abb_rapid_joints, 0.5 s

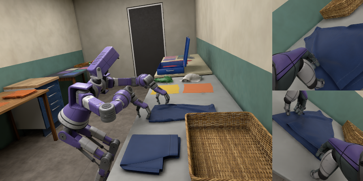R joints 116 43 -79 129 -129 94 -99, 490 -88 18, -4 0 -100, 100 0 -4, 45, tips 15 17 124, 21 77 125, 4 77 125, -12 78 122. L joints 112 40 -69 102 53 -78 47, 618 108 40, 2 0 -100, -98 20 -2, 41, tips 15 -19 124, 21 -76 125, 4 -75 125, -13 -77 121. Torso joints 255. Base. Camera 769 -1378 608, -23 93 -28, 97 20 -12
T_ROB_R: MoveAbsJ [115.6,42.9,-79.1,129.1,-129.1,93.7,-98.6], vmax, fine, tool0;
T_ROB_R: g_MoveTo 44.9;
T_ROB_R: Set_thumb [14.9,17.2,124.0];
T_ROB_R: Set_index [21.1,77.1,125.0];
T_ROB_R: Set_middle [4.1,77.0,125.4];
T_ROB_R: Set_ring [-12.4,77.5,122.0];
T_ROB_L: MoveAbsJ [112.4,39.6,-68.9,102.2,53.5,-77.9,47.3], vmax, fine, tool0;
T_ROB_L: g_MoveTo 41.4;
T_ROB_L: Set_thumb [15.3,-19.1,123.9];
T_ROB_L: Set_index [20.9,-75.6,125.3];
T_ROB_L: Set_middle [4.0,-75.4,125.0];
T_ROB_L: Set_ring [-12.6,-77.3,121.4];
Set_torso [255.1];
Set_base [0.0,0.0,0.0];

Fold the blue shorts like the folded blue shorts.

T_ROB_R: MoveAbsJ [115.5,42.9,-79.1,129.1,-129.1,93.7,-98.6], vmax, fine, tool0;
T_ROB_R: g_MoveTo 44.7;
T_ROB_R: Set_thumb [15.0,17.1,124.0];
T_ROB_R: Set_index [21.1,76.9,124.9];
T_ROB_R: Set_middle [4.1,77.1,125.5];
T_ROB_R: Set_ring [-12.4,77.4,122.0];
T_ROB_L: MoveAbsJ [111.8,39.6,-69.1,102.3,52.9,-77.4,47.4], vmax, fine, tool0;
T_ROB_L: g_MoveTo 44.7;
T_ROB_L: Set_thumb [15.3,-16.3,124.6];
T_ROB_L: Set_index [20.9,-76.4,125.2];
T_ROB_L: Set_middle [4.0,-76.8,125.2];
T_ROB_L: Set_ring [-12.6,-77.2,121.3];
